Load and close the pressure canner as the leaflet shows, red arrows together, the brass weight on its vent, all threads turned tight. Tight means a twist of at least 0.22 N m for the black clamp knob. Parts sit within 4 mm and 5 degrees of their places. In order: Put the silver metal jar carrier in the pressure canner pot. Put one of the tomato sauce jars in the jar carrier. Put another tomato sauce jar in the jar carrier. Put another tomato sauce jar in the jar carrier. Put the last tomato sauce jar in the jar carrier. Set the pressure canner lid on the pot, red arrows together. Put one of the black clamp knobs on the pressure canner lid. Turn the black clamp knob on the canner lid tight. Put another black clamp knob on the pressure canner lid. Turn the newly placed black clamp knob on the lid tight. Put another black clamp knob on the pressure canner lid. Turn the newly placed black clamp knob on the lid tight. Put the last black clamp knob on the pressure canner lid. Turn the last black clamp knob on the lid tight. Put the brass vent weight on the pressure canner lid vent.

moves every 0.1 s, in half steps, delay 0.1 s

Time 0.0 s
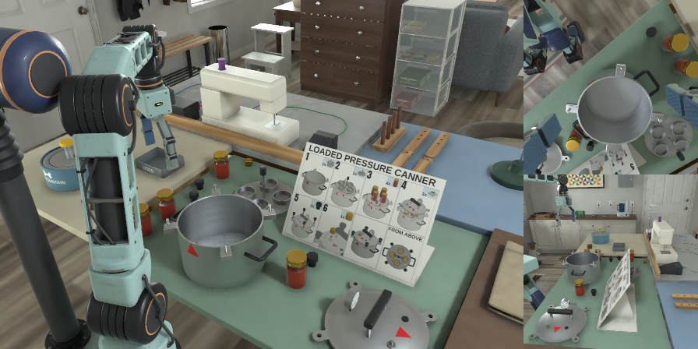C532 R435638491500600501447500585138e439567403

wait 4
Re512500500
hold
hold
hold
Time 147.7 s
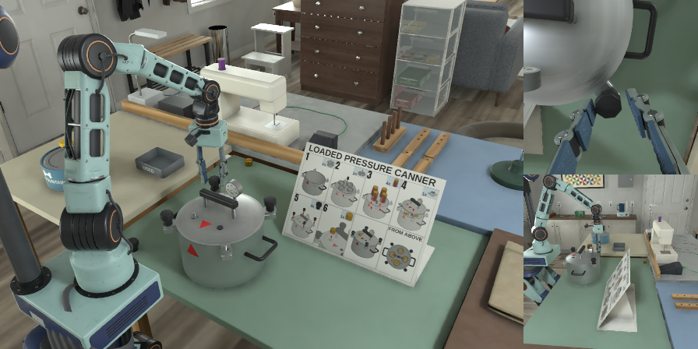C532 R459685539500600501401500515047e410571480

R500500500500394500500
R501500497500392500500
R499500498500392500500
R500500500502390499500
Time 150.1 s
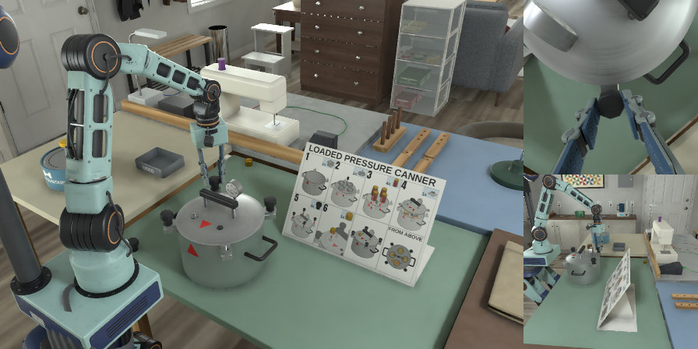C532 R459685539500600500404500473034e412571479

R497500502500608500500
R497500502500606500500e482504513
R498500504500606500500
R498500504500608500500
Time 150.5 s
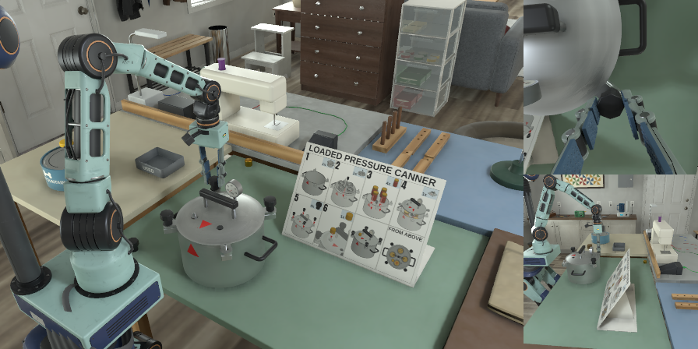C532 R460685539501600500413500550034e409572480

R496500505501608502500
R496500505501606502500e478506513
R496500505501606502500
R496500505501606502500
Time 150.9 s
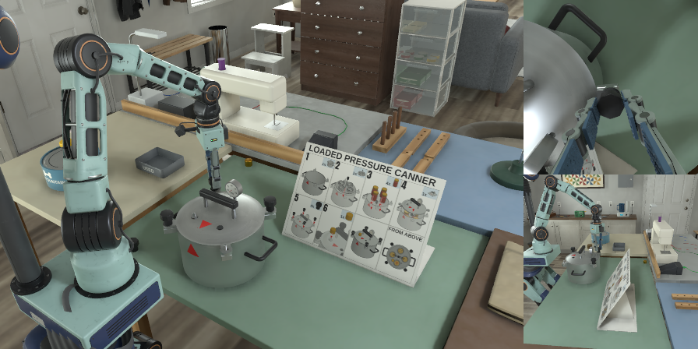C532 R460685538501600500465500594034e405573483

R496500505501606502500
R496500505501608502500
R494500506502608499500e468512521
R494500506500608500500e464516526
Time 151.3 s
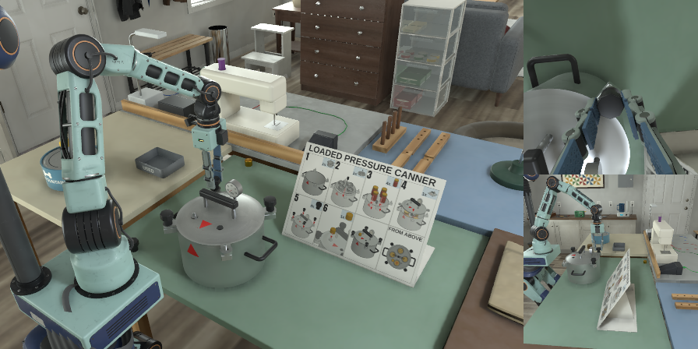C532 R460685538500600500552500586034e401575487

R494500506501606502500e467518526
R495500507503606501500
R495500507503604501500
R495500507501606502500
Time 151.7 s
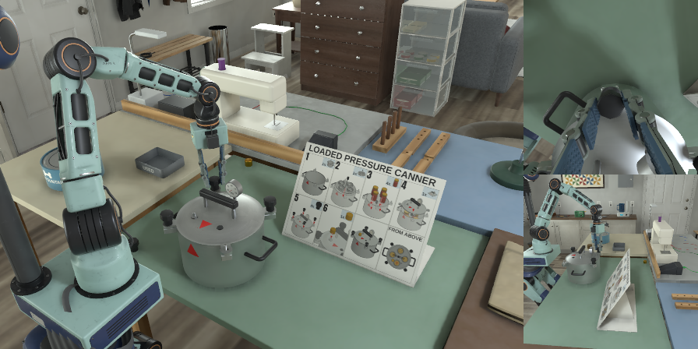C532 R460685538501600500595499532034e394578492

R495500507501606502500
R495498507503606501500
R495498507503606501500e463536536
R496498509501604502500
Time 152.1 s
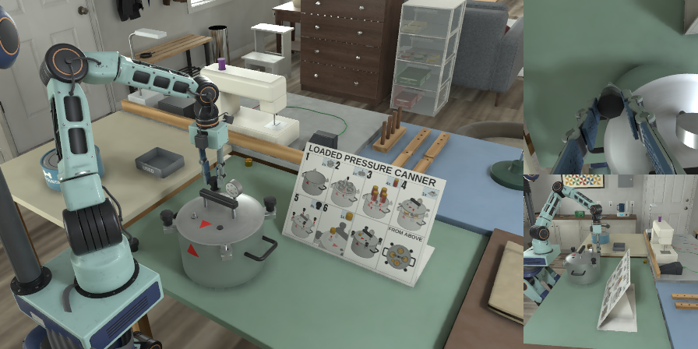C532 R459686538501600500585499447034e387584498

R496498509501586502500e470540536
R496498509503562501500e471542533
R495498507503542501500e468552540
R496498509503526501500e467560542
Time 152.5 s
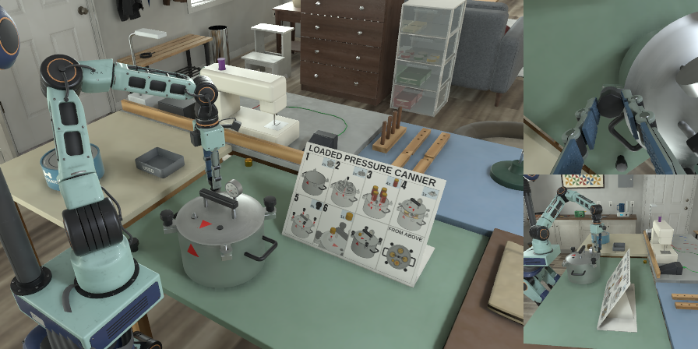C532 R459686538501600500543500410034e380593506

R496498509503514501500e478544529
hold
hold
R498500501500500500500
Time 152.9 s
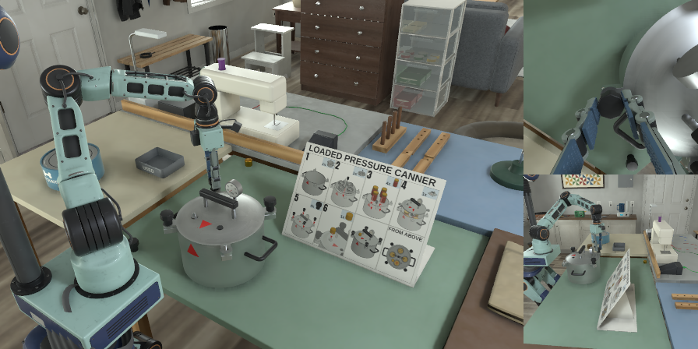C532 R460686538501600500535500406034e376601512

hold
hold
hold
R500500500
hold
hold
hold
R500500500500500500513
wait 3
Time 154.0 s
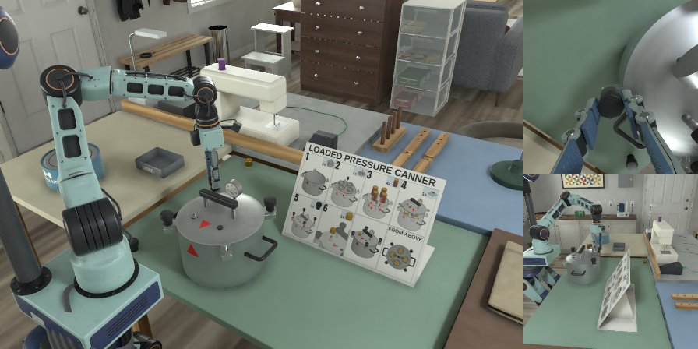C532 R460686538501600500535500406034e376601512

hold
hold
hold
hold
R500482500501502502500
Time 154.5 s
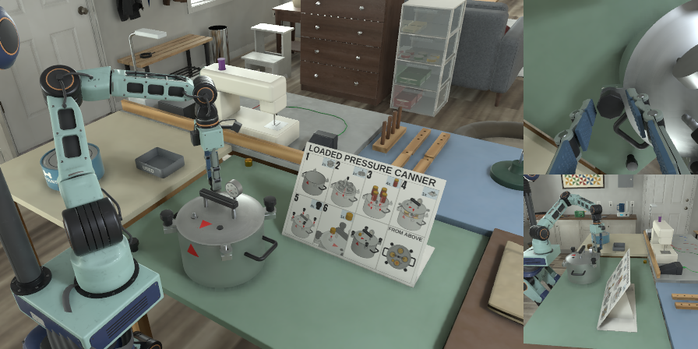C532 R460686538501600500535500406047e376601512

R500468500
R500474500e493508504
Re487530517
Re488538523
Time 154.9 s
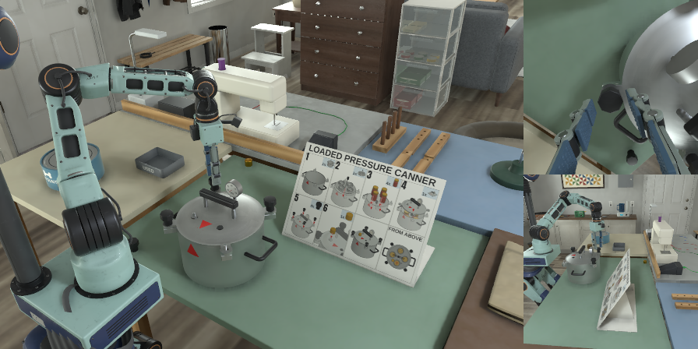C532 R460681537500600501534500406047e376601512

R492490498502492499511e481536518
R473470493502474499500e469512495
R449460493500452500500
R431470494499434498500
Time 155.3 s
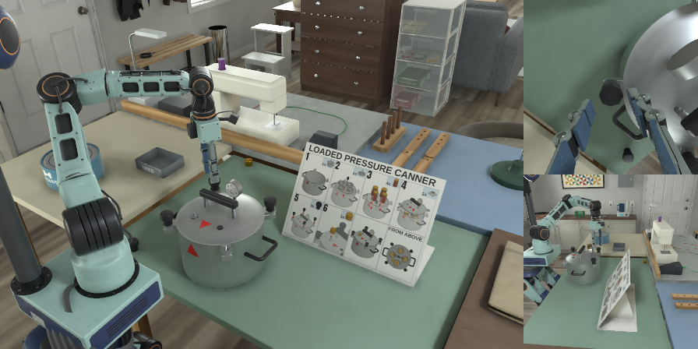C532 R457678537501600501543501409055e371606514

R422492497499424498500
R424516500498422501500
R435536503498422501500e472466444
R443548501500420500500
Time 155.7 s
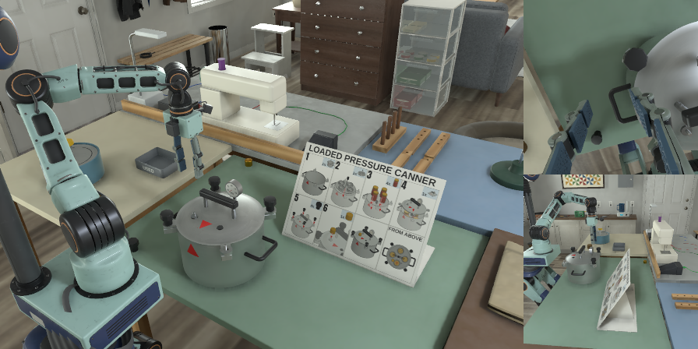C532 R441676537501600501583500444058e360599502

R446550495500420500500
R450550490500420500500
R451550487500420500500
R449548481500420500500
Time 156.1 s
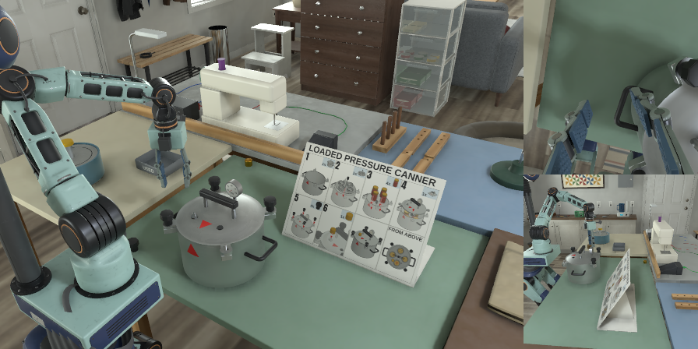C532 R429686536500600501600500501058e357593491

R450544478500422500500
R450542474500420500500
R448542470500420500500
R445542465502420499500
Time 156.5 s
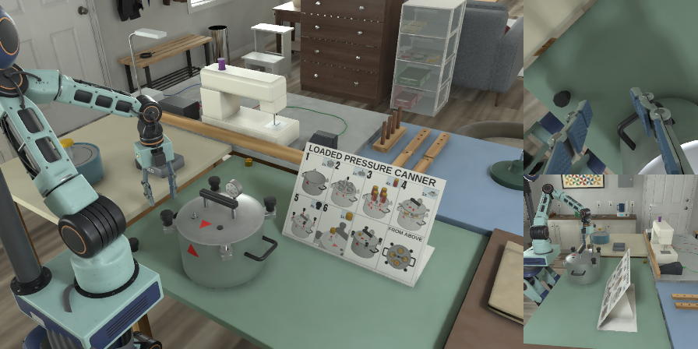C532 R418696531500600500582500558058e357586482

R444540463502422499500
R439540459500420500500e513476455
R440536461500426500500e493492465
R444532463500438500500e474506471
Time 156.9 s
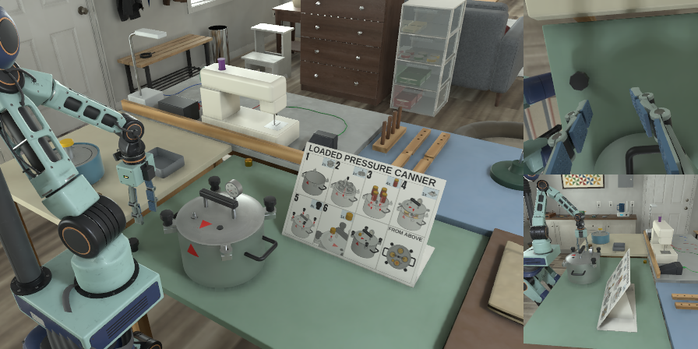C532 R406706524500600501534499594058e360580471

R454528469500454500500e473510477
R468522477498472501500
R483514487498488501500
hold
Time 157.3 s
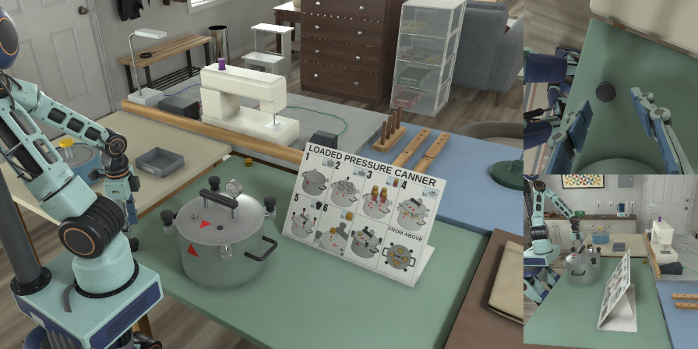C532 R396712517501600501498499600058e356581466

R499502498500500500500
hold
hold
R502514499
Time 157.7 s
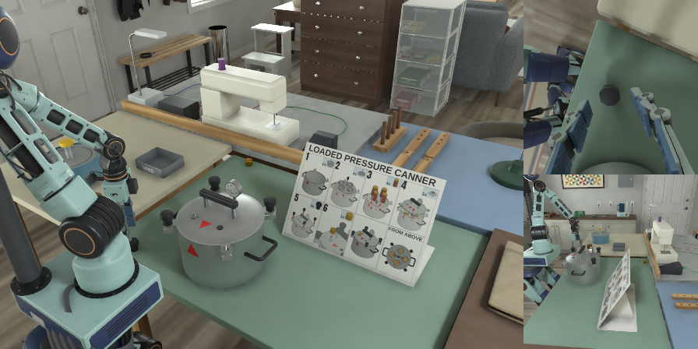C532 R395713516501600500497500600058e356581466

R503530498
R504544500
R504548500
R502540499
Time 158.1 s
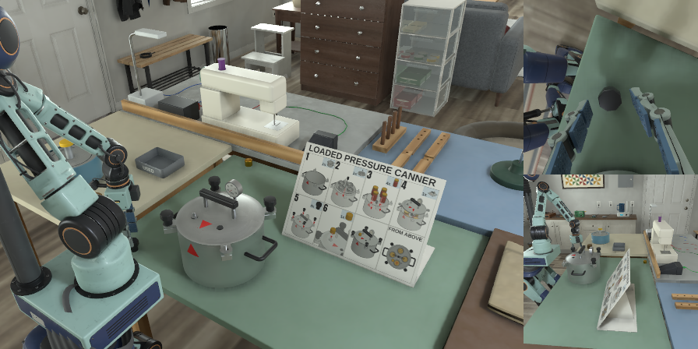C532 R396720516501600500497500600058e356583472

R501526497
R499512498
R500504500
hold
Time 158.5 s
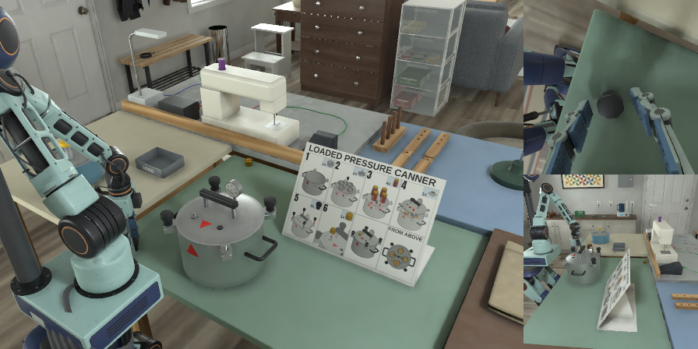C532 R396725516501600500497500600058e356585478

R500500500500500500466
hold
hold
hold
hold
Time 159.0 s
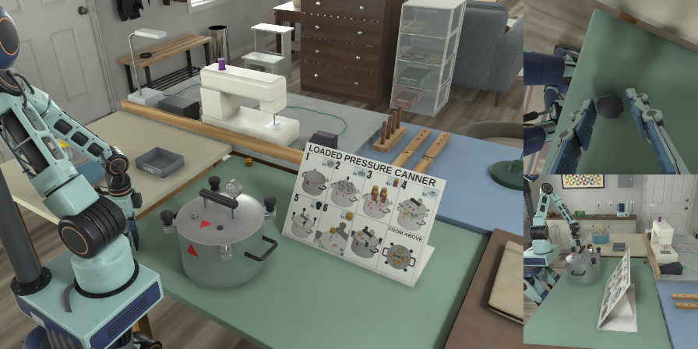C532 R396725516501600500497500600039e356585478

hold
hold
hold
R503486505500498500500
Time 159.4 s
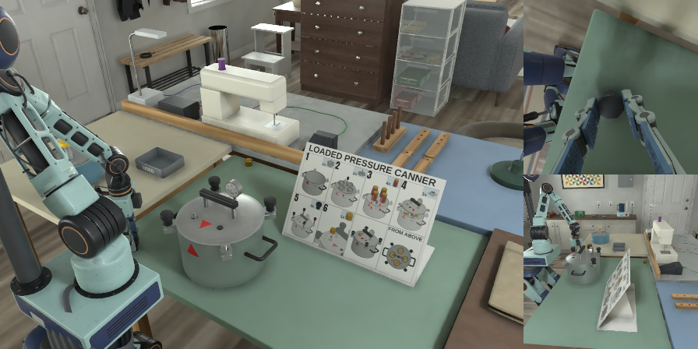C532 R396725516501600500497500600034e356585478

R510472513500494500500e503490485
R526462536500480500500e512492500
R543456558500464500500e524492521
R558450568500454500500e534492531
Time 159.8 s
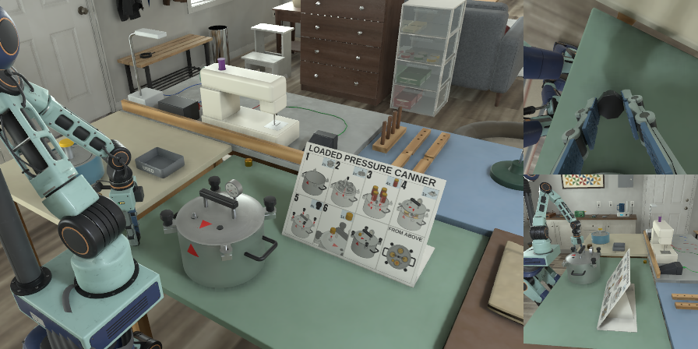C532 R398719519500600501490499599034e358584477

R566446570502448499500
R569444566502444499500
R569442559501442497500
R573438554501438497500
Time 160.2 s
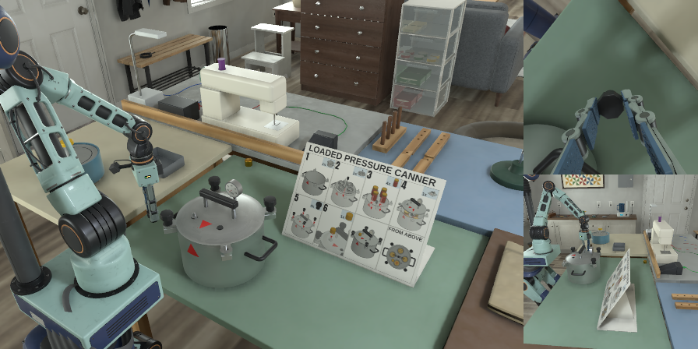C532 R412708534500600500453500588034e367581483

R572436548500436500500e551488516
R575432542500434500500e552488514
R576432535502434499500e555486507
R575432526502432499500e556486500
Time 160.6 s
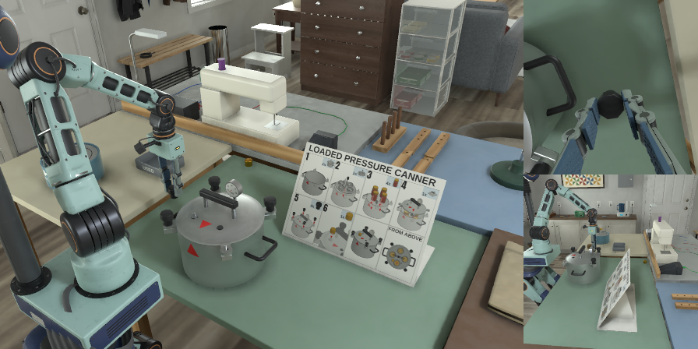C532 R428694545500600500417500556034e379578487

R580428518501430497500e556486497
R580426506499428498500e554486494
R579426496500430500500e552488490
R579428484500428500500e550486482
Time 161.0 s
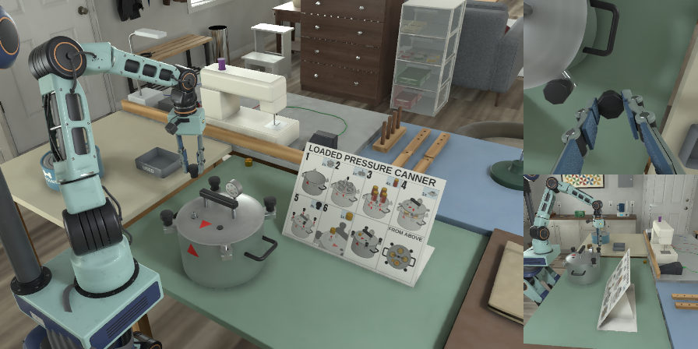C532 R445678549501600500400500507034e391575486

R576432472500428500500e546484476
R573436458502428499500e541482467
R569440444502428499500
R561450430499430498500
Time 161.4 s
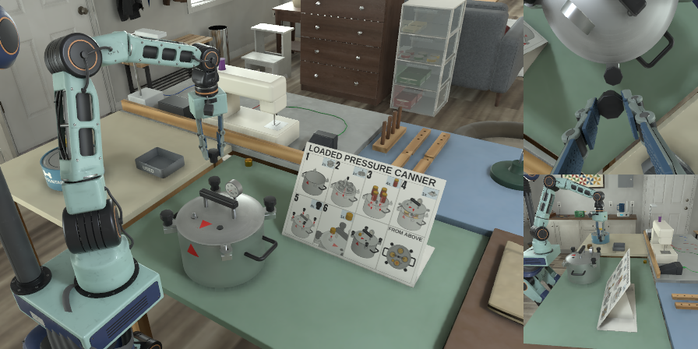C532 R462663542500600501411500455034e402572481

R555460419499432498500
R545472407500432500500
R537486400500434500500
R526498397497434499500
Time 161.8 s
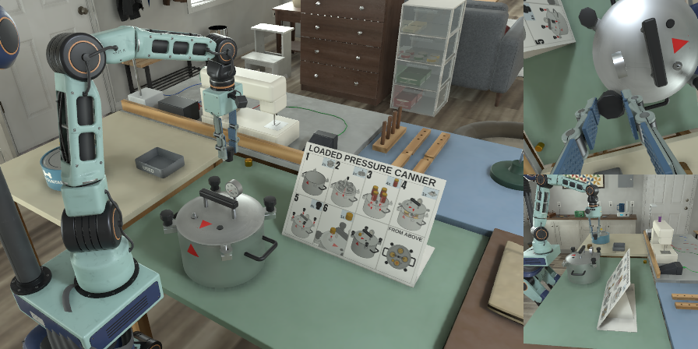C532 R474654525500600501445501416034e408567467

R519510394497436499500
R510522394499440498500
R504532396500442500500
R495540396498444501500e506504406
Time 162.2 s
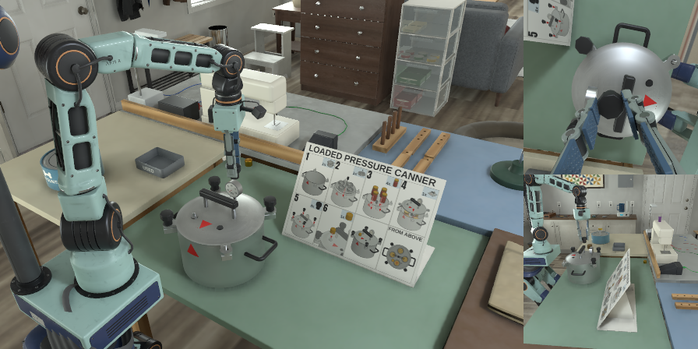C532 R478655502501600501490501401034e410565449

R490548404497448499500
R485556411499458498500
R482560418500468500500
R481556432498482501500
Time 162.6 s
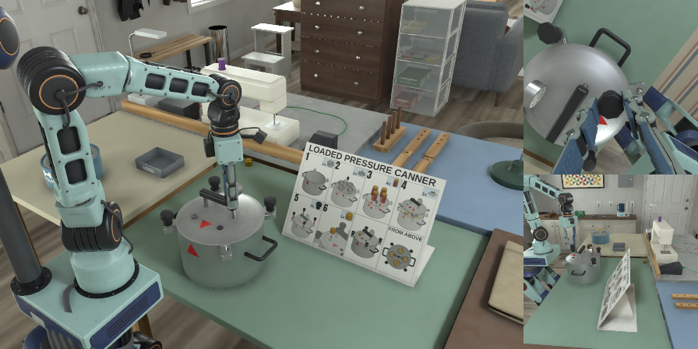C532 R476666481501600501528501404034e411567429

R483550447
R487538466e500508472
R492528479e509508472
R497514490e509504483
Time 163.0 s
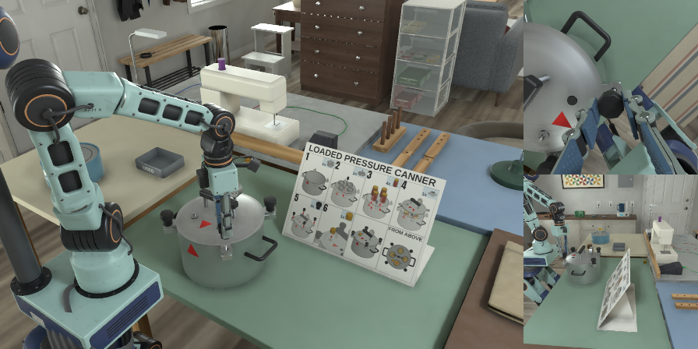C532 R473676469500600500535500406034e410569419

R499504498
hold
hold
hold
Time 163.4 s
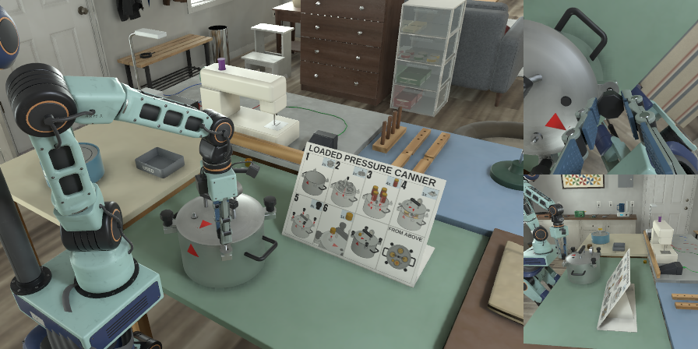C532 R472678468500600500535500406034e411569418

R501504502
R501508502
R501508502501500497500
R500508500
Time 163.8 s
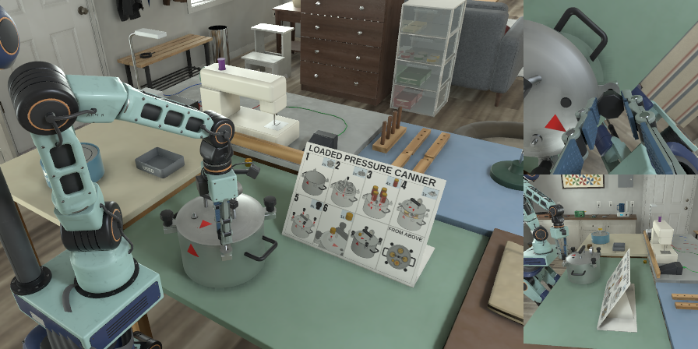C532 R472679468500600500535500406034e412569419

R499508498
R500510500
R500510500e510502501
R500512500e511502498
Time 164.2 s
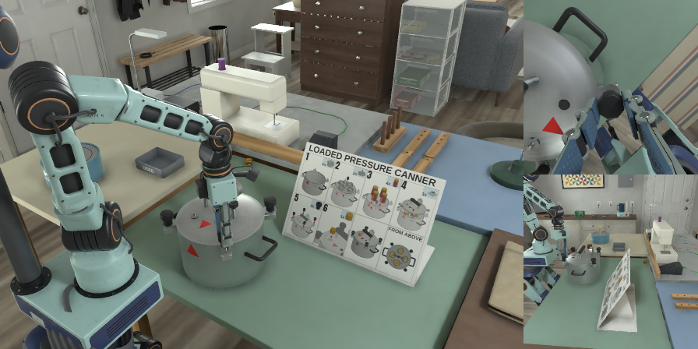C532 R472681468501600500535500406034e412569419

R500512500e509502499
R500510500e508502502
R500510500e508502502
R500512500e508502502
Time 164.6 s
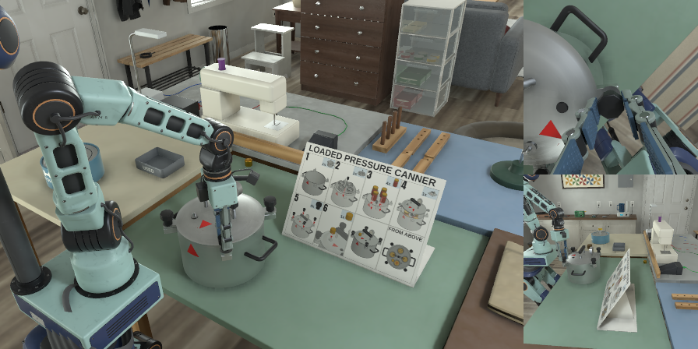C532 R472684468501600500535500406034e414569419

R500500500
hold
hold
hold
hold
